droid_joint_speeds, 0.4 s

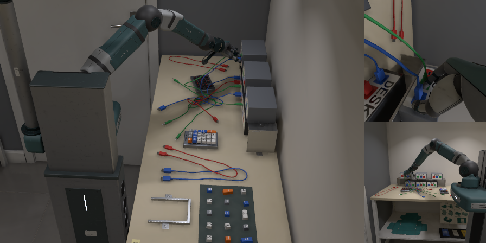R joints 46 52 77 -11 -64, 582 -582 148, 1 -79 -61, 100 -1 3, 17, tips 16 25 124, 15 70 126, 6 44 69. Torso joints 665. Base. Camera -1307 -426 1184, 80 5 -60, 6 -100 0

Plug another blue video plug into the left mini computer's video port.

[-0.02, -0.05, 0.10, -0.05, 0.00, 0.83, 0.000, 0.000, 0.000, 0.000, 0.000, 0.000, 0.001, 0.000, 0.002, 0.000, 0.000, 0.000, 0.003]
